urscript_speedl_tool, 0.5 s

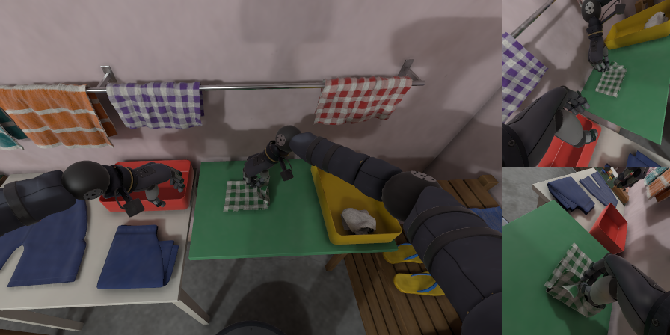R 24 637 460, 12 99 8, -99 12 -4, 0, tips 16 46 121, 21 60 125, 4 57 124, -13 53 121, -27 55 110. L -220 526 342, 5 100 7, -60 9 -79, 43, tips 15 -18 124, 21 -76 125, 3 -76 126, -12 -77 121, -27 -78 110. Base. Head 0 50. Camera 1528, 0 77 64, 100 0 0

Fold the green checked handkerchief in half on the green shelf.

speedl(in_tool([0.003, 0.073, 0.011, 0.31, -0.04, 0.01]), a=5) # right
rq_move(255) # right
set_thumb([0.000, 0.000, 0.000]) # right
set_index([0.000, 0.000, 0.000]) # right
set_middle([0.000, 0.000, 0.000]) # right
set_ring([0.000, 0.000, 0.000]) # right
set_little([0.000, 0.000, 0.000]) # right
speedl(in_tool([0.000, 0.000, 0.000, 0.00, 0.00, 0.00]), a=5) # left
rq_move(139) # left
set_thumb([0.000, 0.000, 0.000]) # left
set_index([0.000, 0.000, 0.000]) # left
set_middle([0.000, 0.000, 0.000]) # left
set_ring([0.000, 0.000, 0.000]) # left
set_little([0.000, 0.000, 0.000]) # left
set_base([0.000, 0.000, 0.000])
set_head([0.00, 0.00])
